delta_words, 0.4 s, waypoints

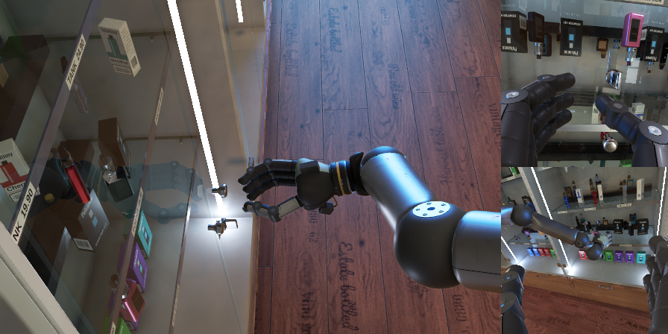R 486 615 823, -93 15 -34, -32 14 94, 126, tips 0 -75 145, 23 74 147, 0 74 147, -23 74 147. L -93 898 696, -98 20 -1, 1 -1 -100, 22, tips 0 21 145, 23 -19 147, 0 -19 147, -23 -21 148. Camera 1820, -8 76 65, 99 11 0

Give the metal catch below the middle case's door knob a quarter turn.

R left 1 away 1 tipaway 0 L left 6 down 19 near 38 cw 3 tipleft 12 close 1t500499499i500500500m500500500r500502498
